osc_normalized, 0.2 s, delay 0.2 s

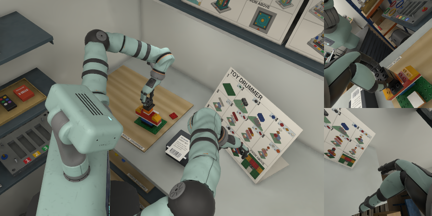R 461 86 326, 0 0 -100, 100 0 0, 81, tips 13 -10 103, 18 89 104, 3 90 105. L 232 504 173, 0 0 -100, 66 75 0, 26, tips 12 -20 104, 17 -58 105, 4 -58 105. Base. Camera 194 -455 1140, 7 68 -73, 100 -9 1

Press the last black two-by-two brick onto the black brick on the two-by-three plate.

[-0.002, -0.003, 0.001, 0.000, 0.000, 0.000, -1.00, 0.000, 0.000, 0.000, 0.000, 0.000, 0.000, 0.000, 0.000, 0.000, -0.001, -0.004, -0.029, -0.004, -0.012, 0.001, 0.73, 0.000, 0.000, 0.000, 0.000, 0.000, 0.000, 0.000, 0.000, 0.000, 0.000, 0.000, 0.000]
